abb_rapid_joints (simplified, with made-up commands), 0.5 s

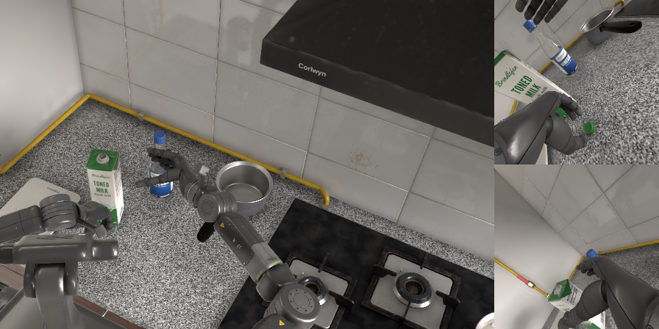R joints 77 14 -77 79 -77 16 -126, 527 193 247, -30 94 -17, 95 31 0, 96, tips 15 -10 124, 21 103 125, 4 104 126, -13 105 122, -28 103 103. L joints 25 58 -27 131 39 -84 48, 409 271 54, 0 0 -100, -100 0 0, 35, tips 15 -21 125, 23 -72 126, 6 -71 125, -10 -40 66, -21 -39 60. Torso joints 318. Camera -335 -406 1330, 66 26 -71, 44 -89 8
T_ROB_R: MoveAbsJ [76.5,14.2,-76.9,79.2,-76.6,16.3,-125.5], v10, fine, tool0;
T_ROB_R: g_MoveTo 96.0;
T_ROB_R: Set_thumb [14.8,-10.0,123.7];
T_ROB_R: Set_index [21.2,102.6,125.3];
T_ROB_R: Set_middle [4.2,104.1,125.5];
T_ROB_R: Set_ring [-12.6,105.0,121.7];
T_ROB_R: Set_little [-28.1,103.0,103.0];
T_ROB_L: MoveAbsJ [25.4,58.2,-27.1,130.8,39.4,-84.1,47.8], v10, fine, tool0;
T_ROB_L: g_MoveTo 35.2;
T_ROB_L: Set_thumb [15.0,-21.3,124.6];
T_ROB_L: Set_index [23.4,-71.5,125.7];
T_ROB_L: Set_middle [6.0,-71.4,125.5];
T_ROB_L: Set_ring [-9.9,-40.3,65.9];
T_ROB_L: Set_little [-21.2,-38.8,59.7];
Set_torso [317.6];

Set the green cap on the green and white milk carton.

T_ROB_R: Set_thumb [14.8,-10.1,124.1];
T_ROB_R: Set_index [21.2,103.5,125.3];
T_ROB_R: Set_middle [4.2,104.4,125.0];
T_ROB_R: Set_ring [-12.6,105.3,121.7];
T_ROB_R: Set_little [-28.2,103.6,102.9];
T_ROB_L: MoveAbsJ [22.3,57.5,-28.5,129.4,35.7,-80.8,47.9], v50, fine, tool0;
T_ROB_L: g_MoveTo 35.5;
T_ROB_L: Set_thumb [15.0,-21.5,124.6];
T_ROB_L: Set_ring [-10.0,-40.7,66.2];
T_ROB_L: Set_little [-20.9,-38.8,59.7];
